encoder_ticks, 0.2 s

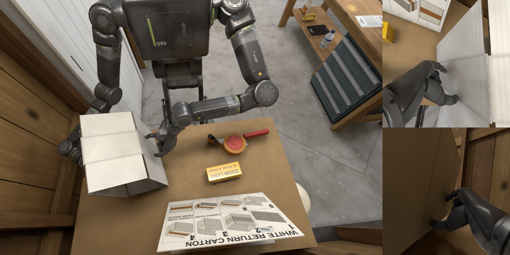R joints 17 18 27 59 100 -87 -67, 469 -298 125, 22 84 -49, 66 25 71, 45, tips 32 7 124, 19 90 125, 6 44 74, -10 40 66, -22 39 59. L joints 56 20 -81 104 49 -61 134, 380 -121 158, -21 -84 -51, -66 -26 70, 48, tips 22 -6 124, 19 -95 125, 6 -44 74, -10 -40 66, -22 -39 60. Torso joints 388. Base. Camera 677 61 874, -46 -2 -89, 5 100 -4
2241,2253,2354,2723,3185,1053,1281,45,32,7,124,19,90,125,6,44,74,-10,40,66,-22,39,59,2685,2279,1121,3232,2602,1359,3577,48,22,-6,124,19,-95,125,6,-44,74,-10,-40,66,-22,-39,60,388,0,0,2048

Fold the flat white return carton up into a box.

2293,2275,2343,2552,3178,1028,1167,46,18,3,124,20,86,126,6,44,74,-10,40,66,-22,39,59,2673,2300,1121,3249,2597,1369,3573,46,21,-5,125,21,-91,126,6,-44,74,-10,-41,66,-21,-39,60,388,0,0,2048
